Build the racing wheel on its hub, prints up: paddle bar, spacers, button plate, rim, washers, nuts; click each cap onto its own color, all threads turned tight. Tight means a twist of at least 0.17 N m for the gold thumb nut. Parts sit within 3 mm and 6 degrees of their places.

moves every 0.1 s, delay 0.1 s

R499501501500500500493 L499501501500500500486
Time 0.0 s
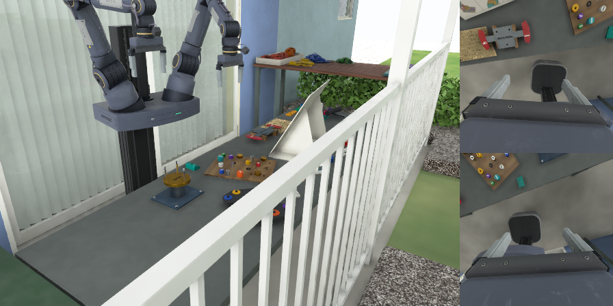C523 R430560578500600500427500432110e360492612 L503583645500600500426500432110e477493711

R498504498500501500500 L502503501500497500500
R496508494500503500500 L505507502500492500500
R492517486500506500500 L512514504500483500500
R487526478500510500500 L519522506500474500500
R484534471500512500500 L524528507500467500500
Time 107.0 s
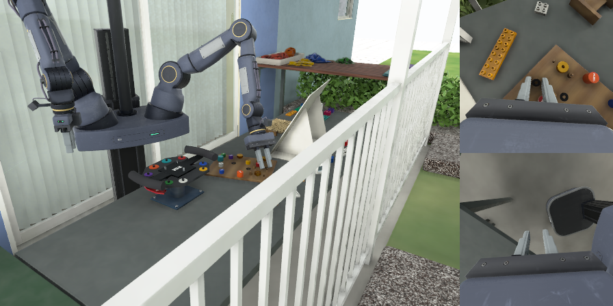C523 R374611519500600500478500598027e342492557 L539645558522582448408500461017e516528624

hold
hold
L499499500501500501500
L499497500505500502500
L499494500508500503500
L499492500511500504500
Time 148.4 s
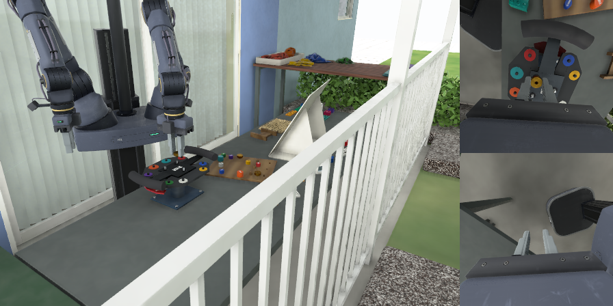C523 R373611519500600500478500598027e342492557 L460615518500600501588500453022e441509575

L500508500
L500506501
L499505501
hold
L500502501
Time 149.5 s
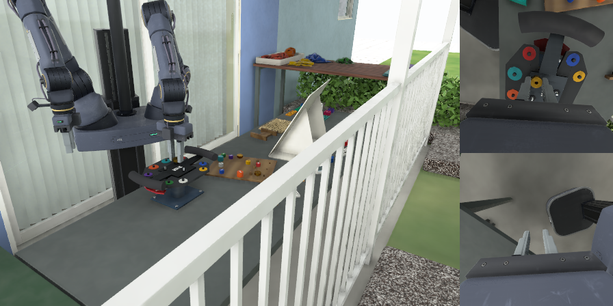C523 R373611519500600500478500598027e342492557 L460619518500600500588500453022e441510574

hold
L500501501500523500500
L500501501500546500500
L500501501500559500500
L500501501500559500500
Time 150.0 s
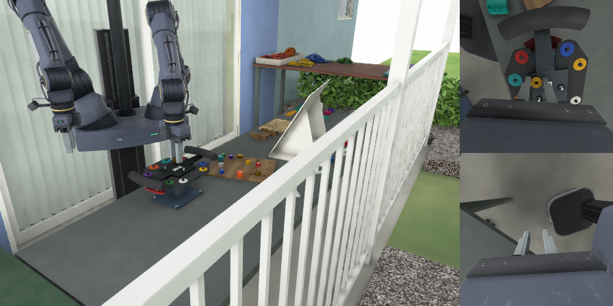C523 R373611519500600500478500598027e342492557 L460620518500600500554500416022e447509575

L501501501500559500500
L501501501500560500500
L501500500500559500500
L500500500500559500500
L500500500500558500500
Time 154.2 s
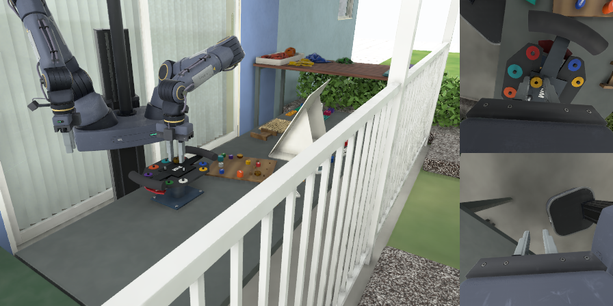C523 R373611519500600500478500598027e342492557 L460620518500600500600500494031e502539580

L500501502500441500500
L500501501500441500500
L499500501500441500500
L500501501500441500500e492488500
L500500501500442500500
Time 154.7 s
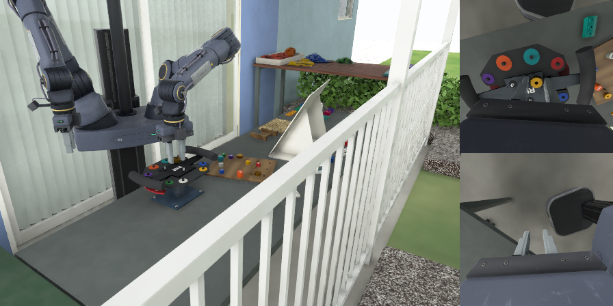C523 R373611519500600500478500598027e342492557 L460620518500600500555500583031e498532580

L500501501500442500500
L500500501500441500500
L500501501500440500500e490488500
L500501501500440500500
L500501501500441500500
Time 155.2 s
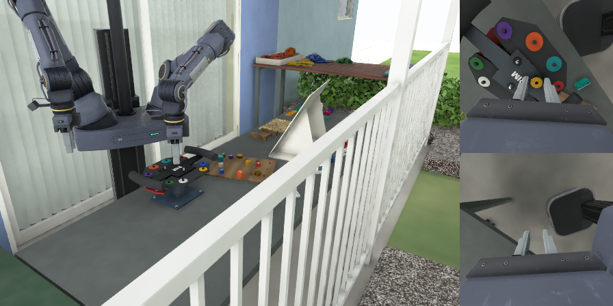C523 R373611519500600500478500598027e342492557 L460620518500600500467500594031e493526579

L500500501500440500500
L499500501500440500500e487489500
L499500501500440500500
L500501502500441500500
L500500501500440500500
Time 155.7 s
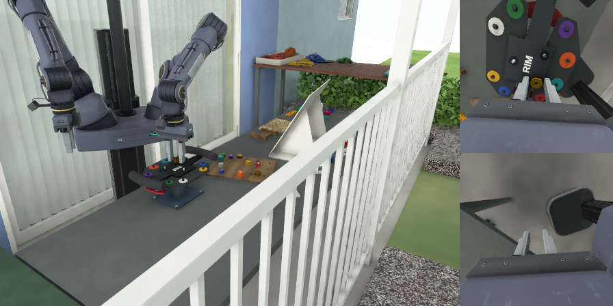C523 R373611519500600500478500598027e342492557 L460620518500600500400500507031e486520579

L500500501500440500500
L500501501500442500500
L500501501500442500500e487491499
L500500501500441500500
L500500501500440500500
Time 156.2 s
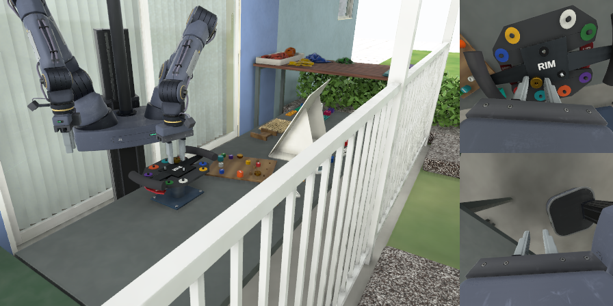C523 R373611519500600500478500598027e342492557 L460620518500600501443501418031e478515578

L500501501500441500500
L500501501499440500500
L500500501500441500500e483493500
L500500501500441500500
L500501501500442500468
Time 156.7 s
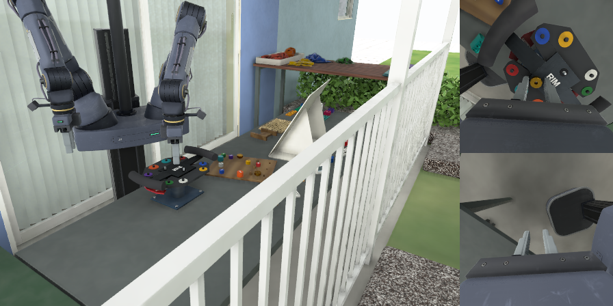C523 R373611519500600500478500598027e342492557 L460620518500600500543500410031e468511577

L500501501500441500500
L500501501500444500500
L500500501500463499500
L500500501500486499500e497498501
hold
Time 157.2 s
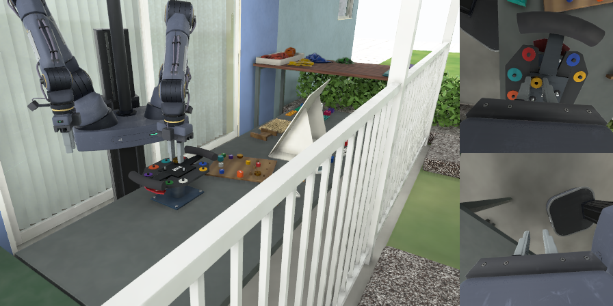C523 R373611519500600500478500598027e342492557 L460620518499600500589501454023e460510576

hold
hold
hold
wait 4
L499500501499523500500
L499500501499546500500
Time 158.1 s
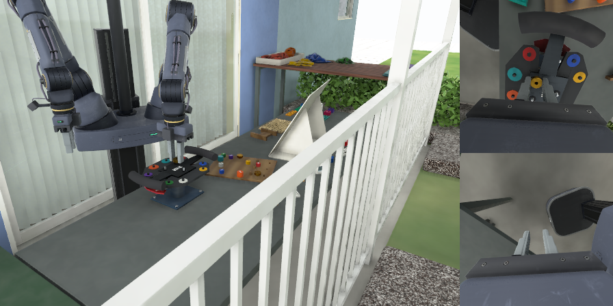C523 R373611519500600500478500598027e342492557 L460620518499600500583501445023e462510576

L499500501499559500500
L499500501499560500500
L499500501499559500500
L499500501499558500500e522507503
L499500501499559500500
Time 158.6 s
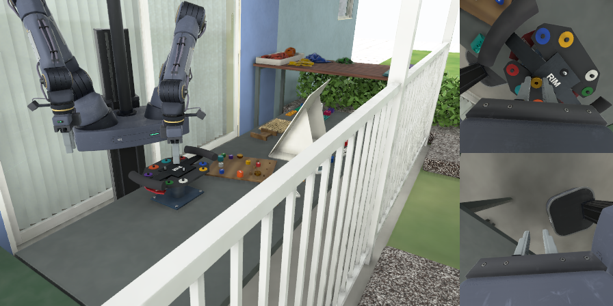C523 R373611519500600500478500598027e342492557 L460620518500600501484501401023e472513578

L499500501500559500500
L499500501500559501500
L499500501500560501500
L499500501500560501500
L499500501500559501500
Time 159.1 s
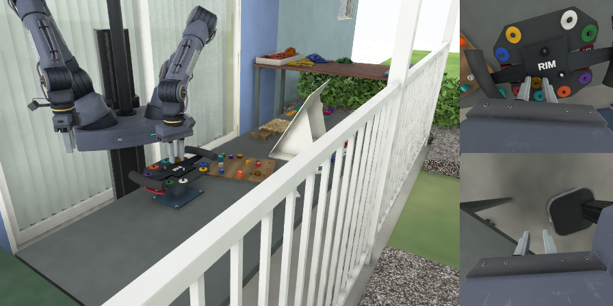C523 R373611519500600500478500598027e342492557 L460620518501600500410501455023e480517578

L499499501500558501500e519511502
L499499501500559501500
L499499501500559501500
L499499501500560501500
L499499501500559501500
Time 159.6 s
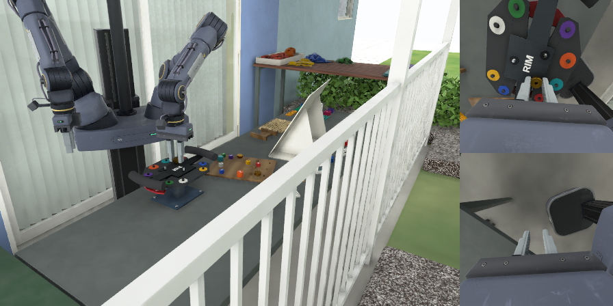C523 R373611519500600500478500598027e342492557 L460620518501600500416501555023e488522579

L499499501501559500500e515514501
L499499501501558500500
L499499501501558500500
L499499501500559500500
L499499501501560500500
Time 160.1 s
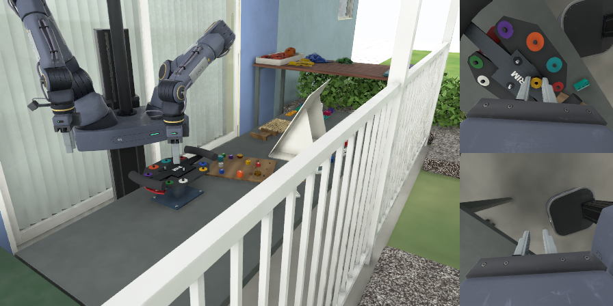C523 R373611519500600500478500598027e342492557 L460620518501600499505501600023e495529580

L499499501501560500500e511514500
L499499501501559500500
L499499501501558500500
L499499501501559500500
L499499501501560500500e508514499
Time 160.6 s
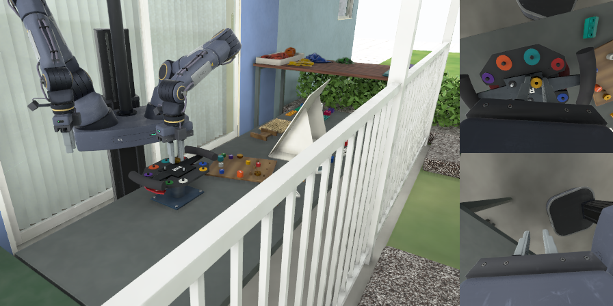C523 R374611519500600500478500598027e342492557 L460620518500600500593500536023e500535580

L499499501500560500500
L499499501500559499500
L499499501500556499500
L499499501500535499500e503507499
L499499501500515499500
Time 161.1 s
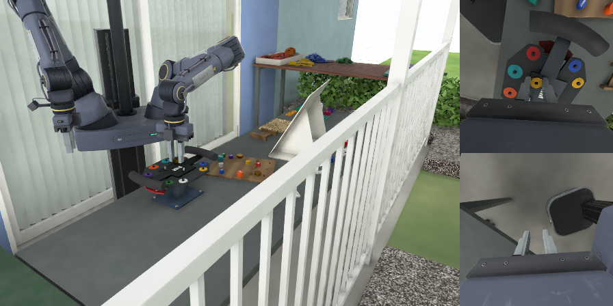C523 R374611519500600500478500598027e342492557 L460620518499600500590501456023e503541580

hold
hold
L499499501500500499510
L499500501500496499509
L499500501500478499500
L499500501500458499500
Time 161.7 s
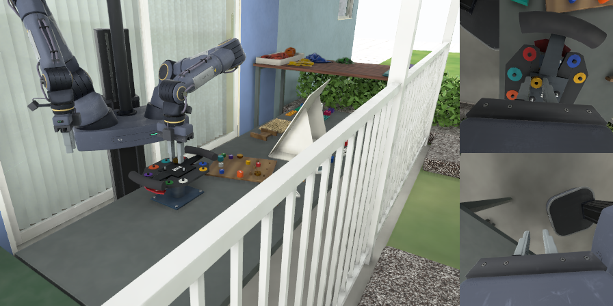C523 R374611519500600500478500598027e342492557 L460620518499600500591501458024e503541580

L500500501500447499500
L501501501500444499500e494489501
L501501501500445500500
L500501501500445500500
L500500501500445500500
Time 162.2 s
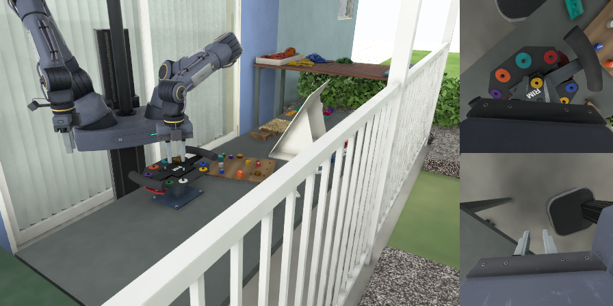C523 R373611519500600500478500598027e342492557 L460620518500600500588500547032e500535580

L500501501500445500500e492488500
L500500501500445500500
L500501501500444500500
L500500501500446500500
L500501501500445500500e490489500
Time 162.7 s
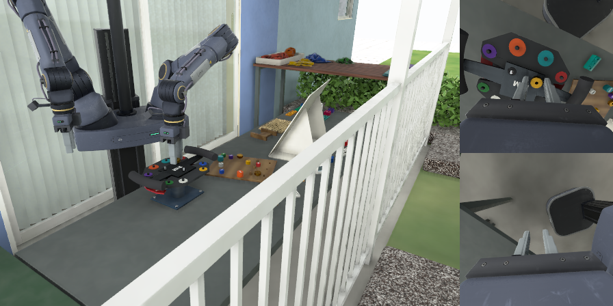C523 R373611519500600500478500598027e342492557 L460620518500600500512500599032e495529580

L500500501500444500500
L500501501500445500500
L499500501500445500500e489489499
L499501501500445500500
L500500501500444500500
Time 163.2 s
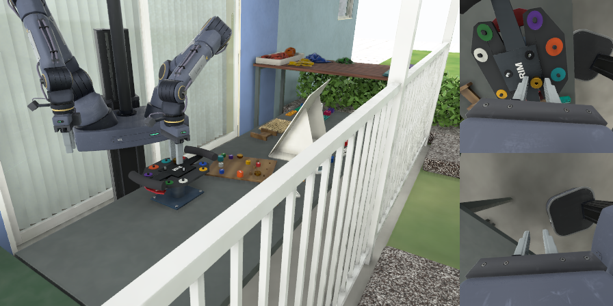C523 R373611519500600500478500598027e342492557 L460620518500600500424500565032e489523579

L500500501500445500500
L500500501500445500500
L500501501500446500468
L500501501500446500500e488492500
L500501501500448500500
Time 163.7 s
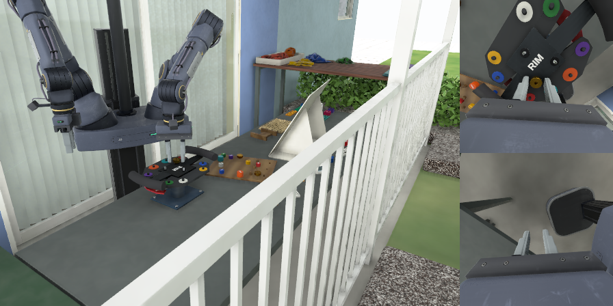C523 R373611519500600500478500598027e342492557 L460620518500600500403500475032e482518579

L500500501500466500500
L500500501500487500500
hold
hold
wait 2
L499500501500523501500
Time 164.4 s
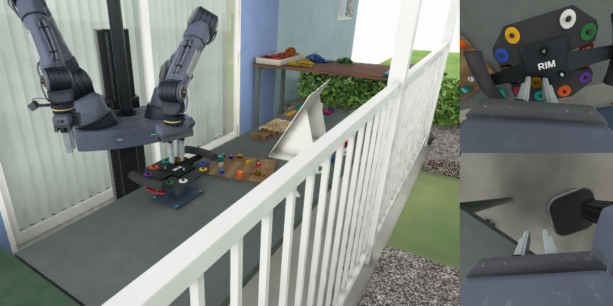C523 R373611519500600500478500598027e342492557 L460620518500600500421501439023e480517578

L499500501500547501500
L499500501500558500500
L499500501500560501500
L499500501500559501500e518512502
L499500501500559500500
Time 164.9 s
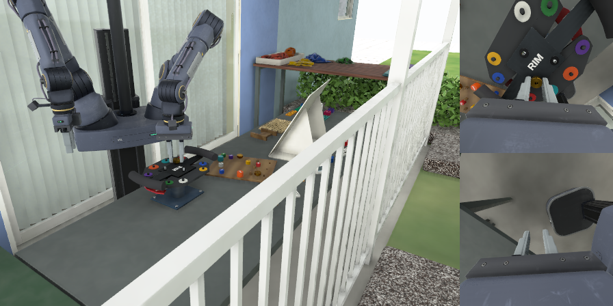C523 R373611519500600500478500598027e342492557 L460620518501600500402501517023e487521579

L499500501500559500500
L499500501500559500500
L499500501500559500500e515514501
L499500501500558500500
L499500501500559500500
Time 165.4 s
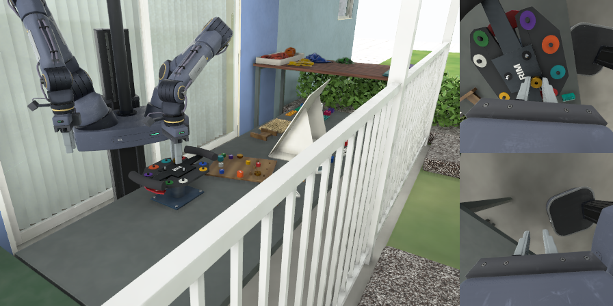C523 R374611519500600500478500598027e342492557 L460620518500600500475500597023e494528580

L499500501500560500500
L499500501500559500500
L499500501500559500500e511514500
L499500501500560500500
L499500501500560500500
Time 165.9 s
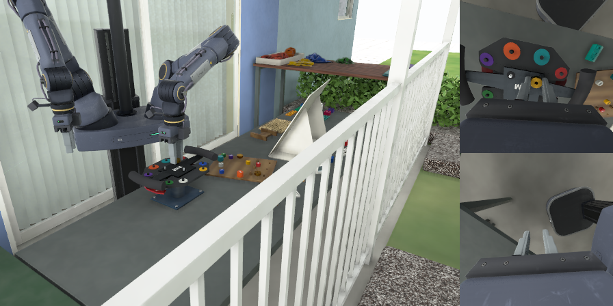C523 R374611519500600500478500598027e342492557 L460620518500600500563500578023e499534580

L499500501500560500500
L499499501500560500500e508514500
L499499501500560500500
L499499501500557500500
L499499501500536500500
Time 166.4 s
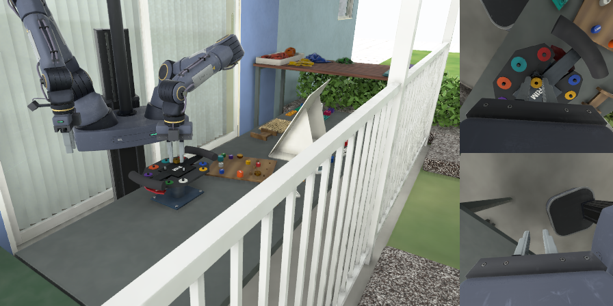C523 R373611519500600500478500598027e342492557 L460620518500600500599500485023e503540580

L499500501500485500500
L500500501500473500500
hold
hold
hold
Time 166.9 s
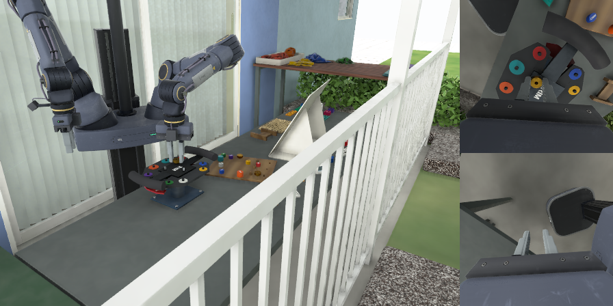C523 R373611519500600500478500598027e342492557 L460620518500600500599500488023e502539580

L499500501500507500500e502504500
L499500501500514500500
L499500501500512500500
hold
hold
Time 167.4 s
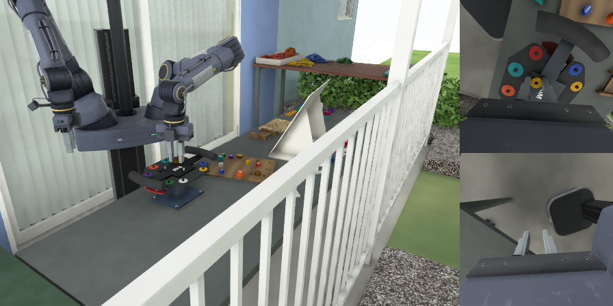C523 R373611519500600500478500598027e342492557 L460620518500600500597500475023e503541580

L500500501500501500510
hold
hold
hold
L500500501
L500495501
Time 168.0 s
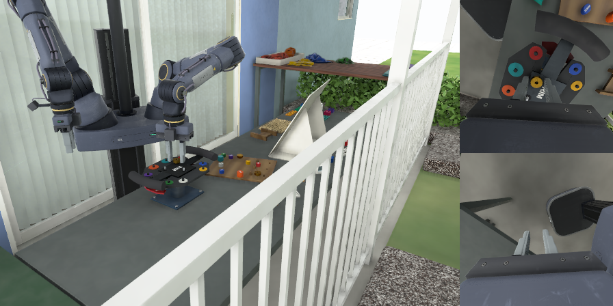C523 R373611519500600500478500598027e342492557 L460620518500600500597500475033e503540580

L501489502500498500500
L504484503500492500500
L508484504500484500500
L513489505500474500500
L517496507500467500500
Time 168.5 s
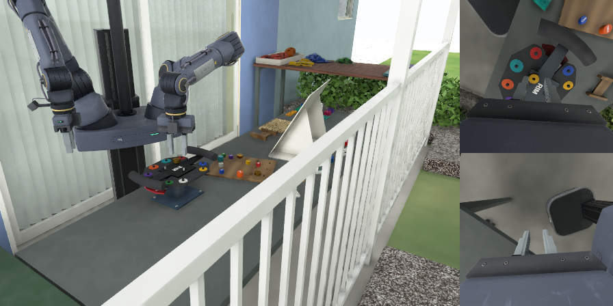C523 R373611519500600500478500598027e342492557 L463613519500600500600500496033e503535584

L518500508500464500500e505491513
L518501508500463500500e504492512
L519501508500462499500e503491512
L519501508500462499500
L518500508500463500500
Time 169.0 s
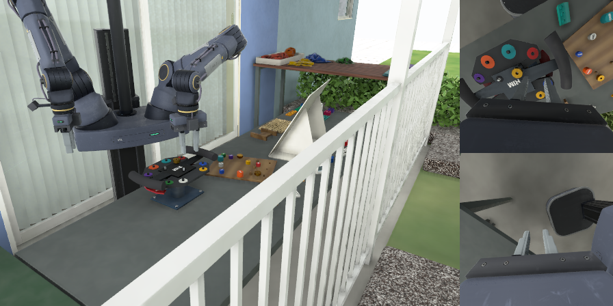C523 R373611519500600500478500598027e342492557 L473613523500600500581500558033e505531590

L519501508500463500500
L519501507500462500500
L519501508500462500500
L518500508500462500500
L519500508500462500500e501493510
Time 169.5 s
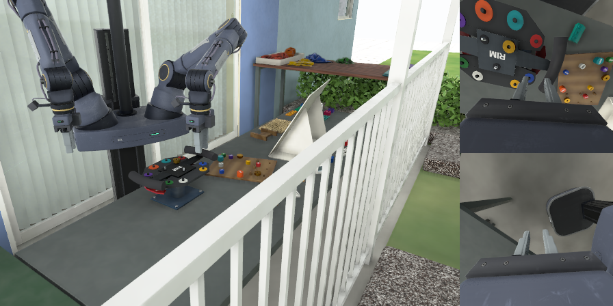C523 R373611519500600500478500598027e342492557 L483613527500600500521500598033e505525595

L518501507500462500500
L519501508500462500500
L519501508500462500500
L519500508500462500500
L518501508500462500500
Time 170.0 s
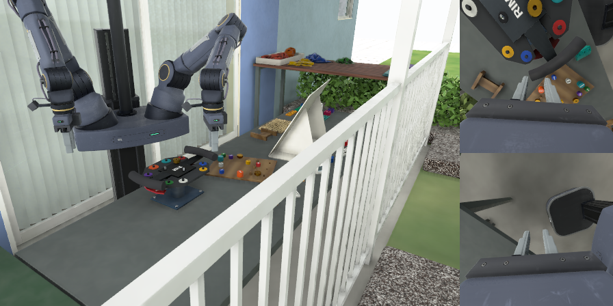C523 R373611519500600500478500598027e342492557 L492613530500600500463500593033e504522600

L519500508500462499500
L518500507500463499500e499495506
L518501507500462500500
L518503508500462500500
L518504508500462500500
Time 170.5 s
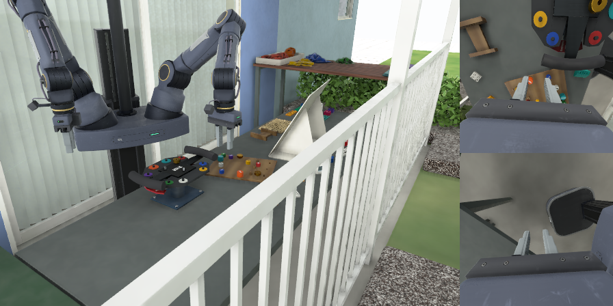C523 R374611519500600500478500598027e342492557 L502614534500600500412500548033e503519603

L517507507500463500500
L517511507500463500500
L517513507500463500500
L517513507500462500500
L517513507500462500500
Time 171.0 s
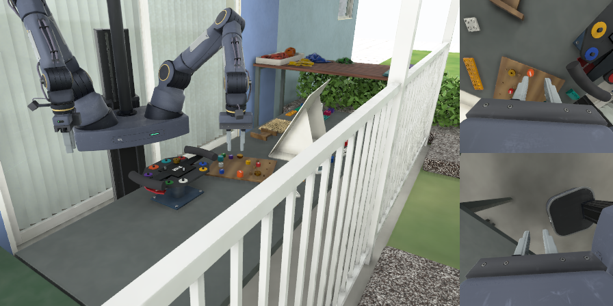C523 R374611519500600500478500598027e342492557 L511618537500600500401500484033e503518602

L517513508500462500500e502503499
L517513507500463500500e503504499
L518513507500462500500
L517513507500462500500
L517513507500463499500
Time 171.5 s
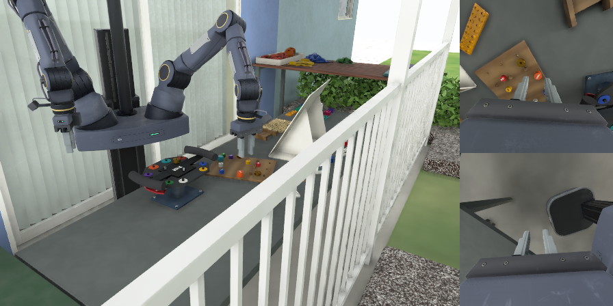C523 R374611519500600500478500598027e342492557 L521626541499600500438500422033e504520601

L517513507500463499500
L517513507500464500500
L515515507500470500500
L513516506500477500500
L509515505500487500500
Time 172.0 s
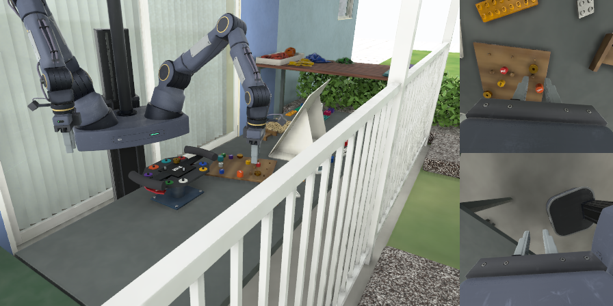C523 R374611519500600500478500598027e342492557 L528632544499600501483501401033e504523598

L506510503499495500500
L502506502
L500503501500500499500
hold
L499500500
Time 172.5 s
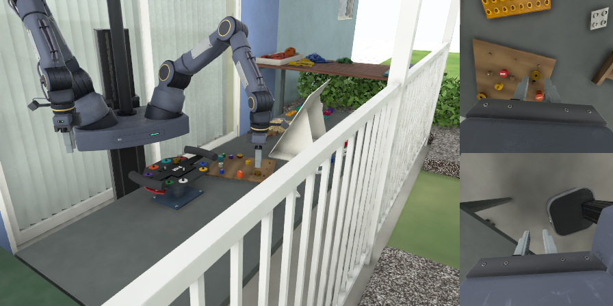C523 R374611519500600500478500598027e342492557 L530635544500600500488500401033e505525597

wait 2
L499506501
L499513502
L499520502
L499522501500499500500
L499519501
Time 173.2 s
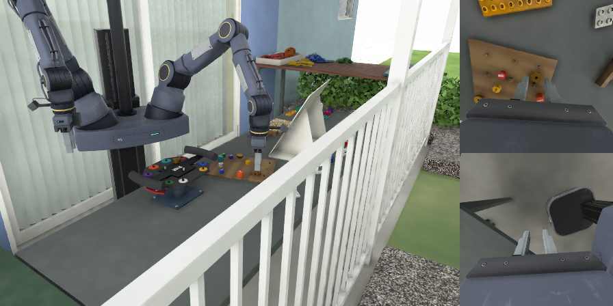C523 R374611519500600500478500598027e342492557 L530642544500600500488500401033e507528595

L499511501e505507500
L500505501e504503503
Le501501502
hold
hold
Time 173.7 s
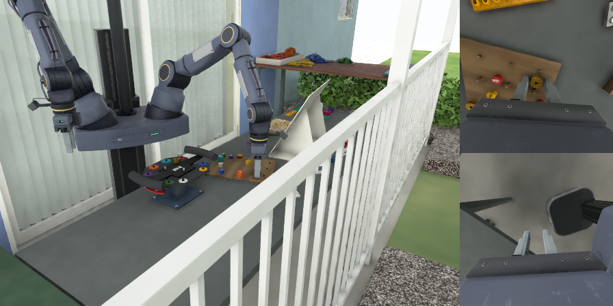C523 R374611519500600500478500598027e342493557 L530645545500600500489500401033e508531595

L499500501500500500467
hold
hold
hold
L499499500
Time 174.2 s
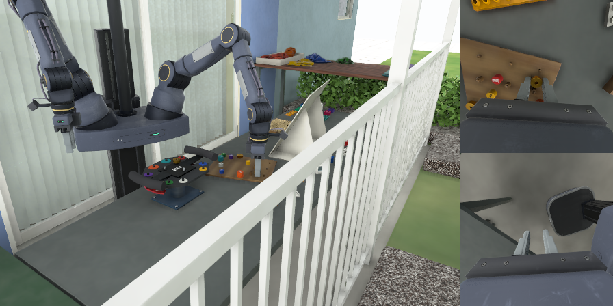C523 R374611519500600500478500598027e342492557 L530645545500600500489500401023e508531595

L499494500
L499487500
L498475500500499500500
L494466498500497500500
L485462491500492500500
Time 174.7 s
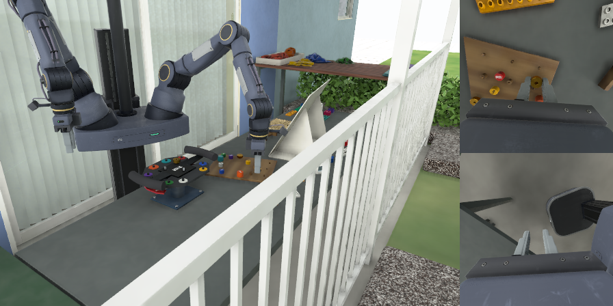C523 R374611519500600500478500598027e342492557 L529637544500600500490500401023e505525597

L475463485500486500500
L466466480500481500500
L461469478500477500500
L458471476500475500500
L457474475500475500500
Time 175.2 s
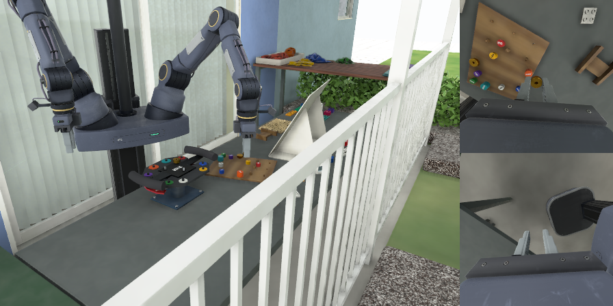C523 R374611519500600500478500598027e342492557 L514619535500600500520500402023e493514594

L455480474500474500500
L453486472500473500500e476494483
L451492471500472500500
L451497471499472500500
L452499472499472500500
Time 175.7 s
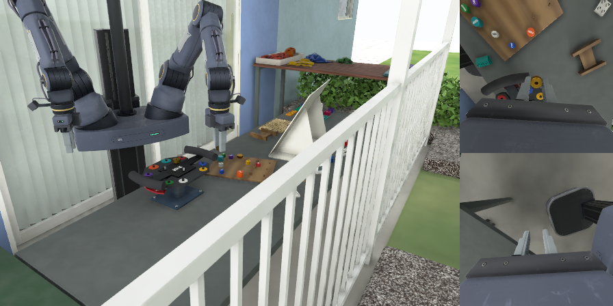C523 R373611519500600500478500598027e342492557 L491611520500600500562500422023e479511584

L452499472499472500500
L457502475500475500500
L465505480500479501500
L479508488499487501500
L491507495499494500500
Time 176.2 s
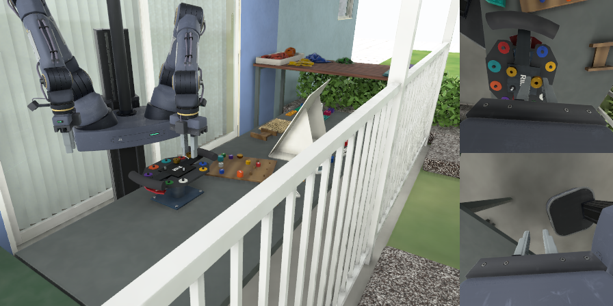C523 R373611519500600500478500598027e342492557 L470612507500600500589500455023e466514574

L497505499
L500502501500499500500
hold
hold
hold
